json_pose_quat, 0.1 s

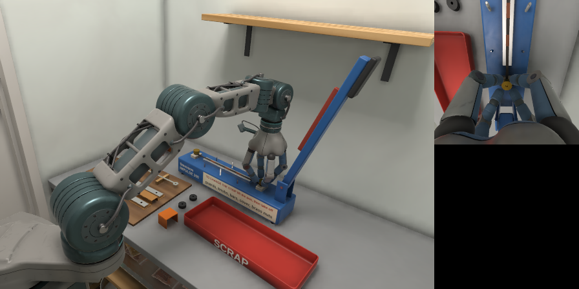R 650 -246 106, 0 0 -100, 67 -74 0, 25, tips 0 -22 158, 22 0 158, 0 22 157, -22 0 158. Base. Camera -69 -572 587, 74 51 -44, 60 -80 6
{"arm": {"position": [0.650, -0.246, 0.106], "rotation": [0.001, 0.933, 0.360, -0.002], "gripper": 0.025, "thumb": [0.000, -0.022, 0.158], "index": [0.022, 0.000, 0.158], "middle": [0.000, 0.022, 0.157], "ring": [-0.022, 0.000, 0.158]}, "base": [0.000, 0.000, 0.000]}

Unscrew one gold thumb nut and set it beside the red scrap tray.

{"arm": {"position": [0.651, -0.246, 0.105], "rotation": [0.001, 0.992, 0.126, 0.000], "thumb": [0.000, -0.022, 0.157], "middle": [0.000, 0.021, 0.157]}}
